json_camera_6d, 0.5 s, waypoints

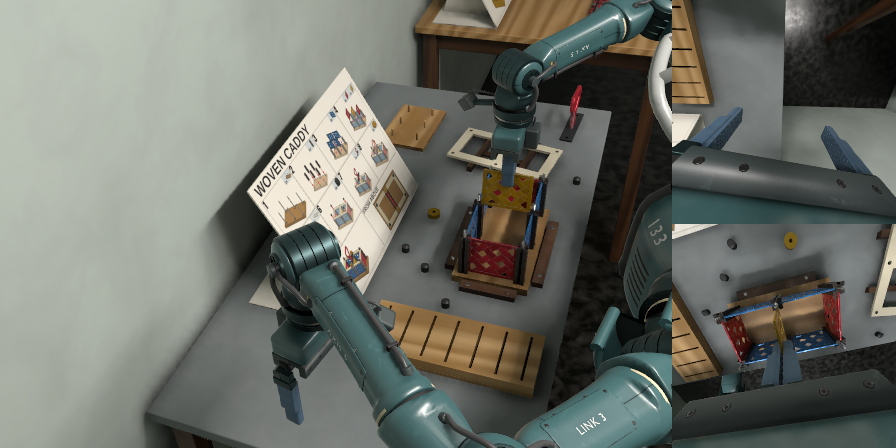R 305 -82 1308, 8 77 64, 38 -62 69, 2. L -17 195 930, 8 77 63, -55 56 -62, 110. Base. Camera 954, -8 -77 -63
{"right": {"position": [0.305, -0.082, 1.308], "rotation": [-0.923, -0.182, 0.340, 0.376, -0.616, 0.692], "gripper": 0.002}, "left": {"position": [-0.017, 0.195, 0.930], "rotation": [0.834, 0.300, -0.463, -0.547, 0.564, -0.618], "gripper": 0.110}, "base": [0.000, 0.000, 0.000]}

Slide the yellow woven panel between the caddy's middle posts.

{"right": {"position": [0.306, -0.068, 1.319], "rotation": [-0.923, -0.182, 0.339, 0.376, -0.616, 0.692], "gripper": 0.000}, "left": {"position": [-0.017, 0.195, 0.930], "rotation": [0.834, 0.300, -0.463, -0.547, 0.564, -0.618], "gripper": 0.110}, "base": [0.000, 0.000, 0.000]}
